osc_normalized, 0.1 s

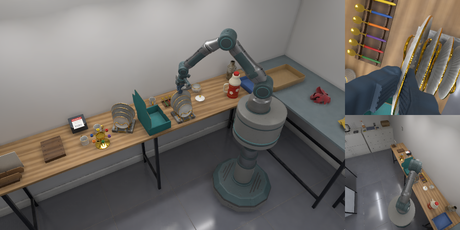R 615 88 1018, 17 -12 -98, -82 53 -20, 4. Base. Camera -160 1522 2283, 37 -63 -68, -87 -50 -1

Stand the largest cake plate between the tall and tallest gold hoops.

[-0.006, -0.001, -0.029, 0.000, 0.000, 0.000, 1.00, 0.000, 0.000, 0.000]
